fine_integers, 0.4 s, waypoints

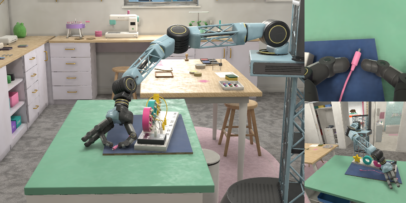R 711 733 818, -1 65 -76, 99 8 5, 19, tips 0 -22 157, 30 125 157, 0 20 160, -30 125 157. Camera 237 2385 1445, 18 -95 -25, -98 -19 -1
71084,73285,81770,-17240,-19146,-6888,1939,0,-2233,15747,3034,12496,15666,0,2036,15998,-3034,12488,15673

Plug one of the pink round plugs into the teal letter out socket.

71123,73290,81742,-17236,-19155,-6889,891,0,-1733,15747,3034,12494,15669,0,1536,15998,-3034,12525,15627
